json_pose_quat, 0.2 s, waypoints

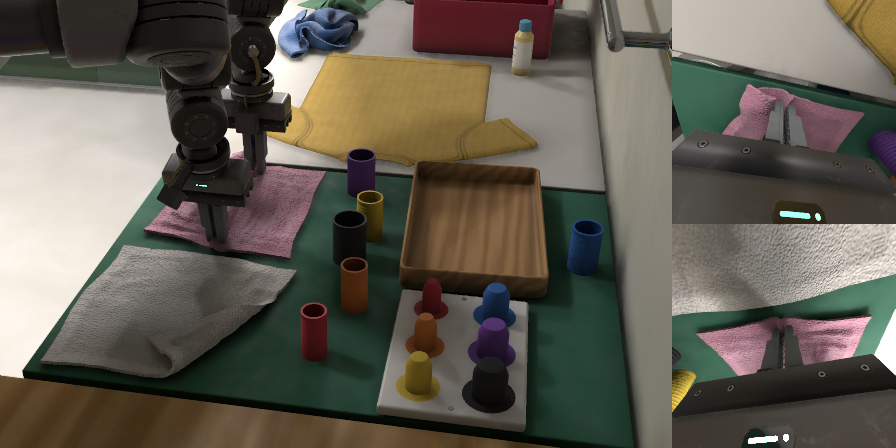R 418 53 17, 2 18 -98, -99 17 1, 4. L 454 255 16, 0 0 -100, 99 -17 0, 4. Camera 621 -1042 716, -3 85 -53, 100 3 -1
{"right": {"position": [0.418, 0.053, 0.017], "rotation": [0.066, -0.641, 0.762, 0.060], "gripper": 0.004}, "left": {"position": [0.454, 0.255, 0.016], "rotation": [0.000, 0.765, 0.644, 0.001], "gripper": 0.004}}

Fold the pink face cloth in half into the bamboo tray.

{"right": {"position": [0.426, 0.051, 0.035], "rotation": [0.070, -0.639, 0.764, 0.050]}, "left": {"position": [0.460, 0.255, 0.034], "rotation": [0.005, 0.765, 0.644, 0.006], "gripper": 0.000}}
